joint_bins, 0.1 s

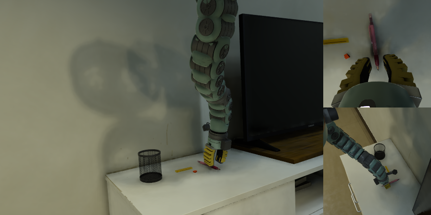R joints 70 1 -13 15 -14 -20 -64, 486 -171 34, 24 -1 -97, 2 -100 1, 29. Torso joints 487. Camera -237 427 329, 88 -47 -8, -47 -88 -7

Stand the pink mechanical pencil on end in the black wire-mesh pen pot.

129 129 129 125 129 131 129 60 128
